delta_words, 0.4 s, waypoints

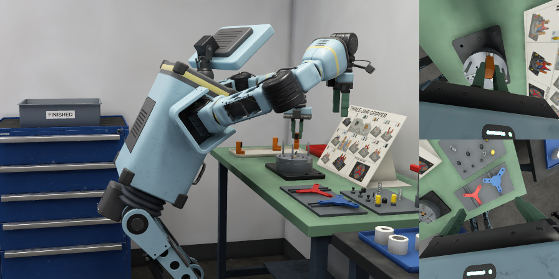R 415 178 1630, 1 100 0, -3 0 -100, 110. L 369 340 2138, 0 100 0, 96 0 -30, 17. Base. Camera 487, 0 17 99, 100 -1 0

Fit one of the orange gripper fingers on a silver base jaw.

R right 0 L right 1 down 11 away 1 tipleft 1 close 8 B500500500
